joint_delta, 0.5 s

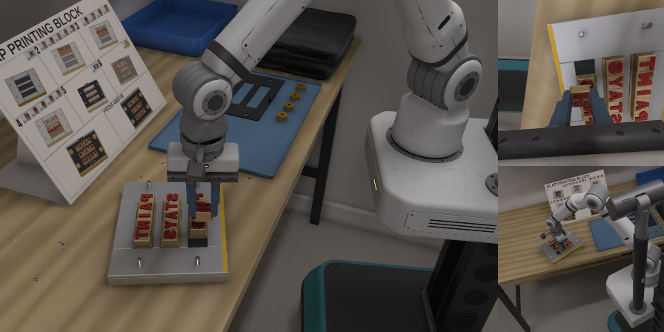R joints -36 33 100 -1 48 120, 500 322 74, 0 -1 -100, 99 13 0, 25. Torso joints 434. Camera 397 988 655, 4 -81 -59, -100 -8 5

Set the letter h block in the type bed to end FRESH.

R479528454508515495494
